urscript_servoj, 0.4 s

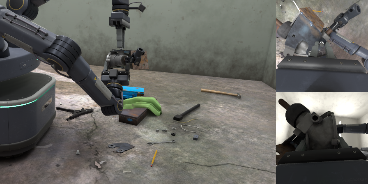R joints 17 104 28 53 -110 -101 18, 528 42 394, 0 66 75, -98 15 -14, 77. L joints -6 48 27 80 -35 57 -150, 539 -10 459, 10 -22 -97, -25 -95 20, 21. Torso joints 11. Camera 612 -1168 612, 1 96 -28, 100 2 9
servoj([0.3038, 1.8209, 0.4855, 0.9304, -1.9115, -1.7629, 0.3198]) # right
rq_move(76) # right
servoj([-0.1099, 0.8463, 0.4736, 1.4040, -0.6080, 0.9981, -2.6210]) # left
rq_move(207) # left
set_torso([0.011])

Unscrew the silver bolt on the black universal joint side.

servoj([0.2948, 1.8117, 0.4859, 0.9256, -1.9203, -1.7673, 0.3070]) # right
rq_move(99) # right
servoj([-0.0819, 0.8543, 0.5156, 1.4086, -0.6376, 1.0036, -2.7932]) # left
